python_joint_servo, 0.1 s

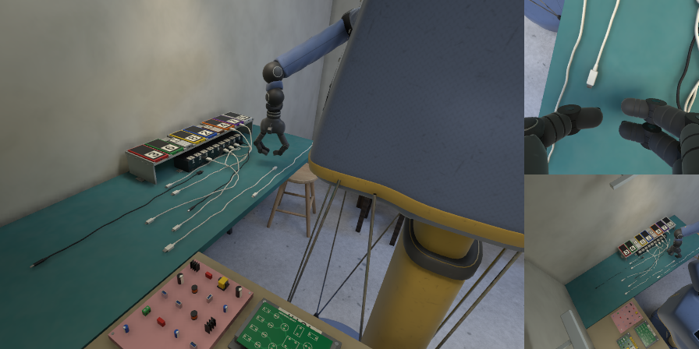R joints 83 65 -115 121 -64 -19 129, 523 -404 56, 0 -1 -100, 97 23 0, 19, tips 0 -22 159, 15 20 160, -15 20 160. Torso joints 848. Base. Camera -7 686 629, 40 -77 -49, -87 -49 5
arm.servo_j([1.448, 1.142, -2.015, 2.120, -1.114, -0.336, 2.251])
arm.gripper.move(0.019)
arm.move_thumb(0.000, -0.022, 0.159)
arm.move_index(0.015, 0.020, 0.160)
arm.move_middle(-0.015, 0.020, 0.160)
torso.move(0.848)
base.move(0.000, 0.000, 0.000)

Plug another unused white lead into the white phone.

arm.servo_j([1.405, 1.120, -2.012, 2.153, -1.105, -0.375, 2.428])
arm.move_thumb(0.000, -0.022, 0.160)
